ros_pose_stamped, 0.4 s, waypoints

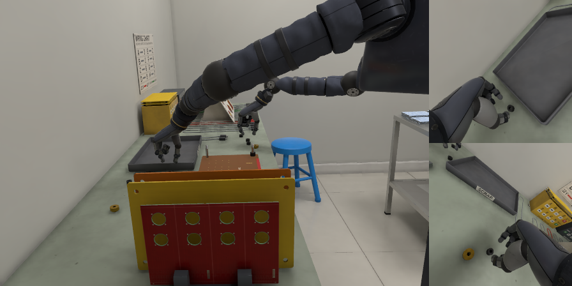R 665 -193 56, 0 0 -100, 85 52 0, 19, tips 15 23 125, 15 70 126, 7 44 75, -10 40 66, -21 39 60. L 697 235 58, -1 -1 -100, -93 -37 1, 18, tips 15 -24 125, 15 -71 126, 7 -44 74, -10 -40 66, -21 -39 60. Base. Camera -166 980 448, 63 -72 -29, -76 -65 -5
right_pose: {position: {x: 0.6651, y: -0.1935, z: 0.0560}, orientation: {x: -0.490, y: -0.872, z: -0.002, w: 0.001}}
right_gripper: {position: 0.0188}
right_thumb: {thumb_x: 0.0149, thumb_y: 0.0230, thumb_z: 0.1246}
right_index: {index_x: 0.0155, index_y: 0.0699, index_z: 0.1256}
right_middle: {middle_x: 0.0066, middle_y: 0.0437, middle_z: 0.0747}
right_ring: {ring_x: -0.0099, ring_y: 0.0401, ring_z: 0.0658}
right_little: {little_x: -0.0211, little_y: 0.0393, little_z: 0.0596}
left_pose: {position: {x: 0.6967, y: 0.2347, z: 0.0581}, orientation: {x: 0.829, y: -0.560, z: -0.001, w: 0.004}}
left_gripper: {position: 0.0183}
left_thumb: {thumb_x: 0.0150, thumb_y: -0.0238, thumb_z: 0.1246}
left_index: {index_x: 0.0149, index_y: -0.0705, index_z: 0.1256}
left_middle: {middle_x: 0.0066, middle_y: -0.0436, middle_z: 0.0740}
left_ring: {ring_x: -0.0098, ring_y: -0.0401, ring_z: 0.0661}
left_little: {little_x: -0.0209, little_y: -0.0387, little_z: 0.0597}
base: {forward: 0.0000, left: 0.0000, turn_left: 0.000}

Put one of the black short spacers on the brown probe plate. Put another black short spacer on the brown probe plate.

right_pose: {position: {x: 0.6646, y: -0.1945, z: 0.0286}, orientation: {x: -0.490, y: -0.872, z: 0.004, w: 0.001}}
right_thumb: {thumb_x: 0.0150, thumb_y: 0.0229, thumb_z: 0.1245}
right_index: {index_x: 0.0154, index_y: 0.0700, index_z: 0.1256}
right_middle: {middle_x: 0.0066, middle_y: 0.0436, middle_z: 0.0748}
right_ring: {ring_x: -0.0100, ring_y: 0.0399, ring_z: 0.0658}
right_little: {little_x: -0.0208, little_y: 0.0393, little_z: 0.0597}
left_pose: {position: {x: 0.6966, y: 0.2368, z: 0.0272}, orientation: {x: 0.829, y: -0.560, z: 0.000, w: -0.003}}
left_thumb: {thumb_x: 0.0151, thumb_y: -0.0237, thumb_z: 0.1246}
left_index: {index_x: 0.0149, index_y: -0.0700, index_z: 0.1248}
left_middle: {middle_x: 0.0065, middle_y: -0.0437, middle_z: 0.0742}
left_ring: {ring_x: -0.0098, ring_y: -0.0402, ring_z: 0.0661}
left_little: {little_x: -0.0206, little_y: -0.0387, little_z: 0.0597}
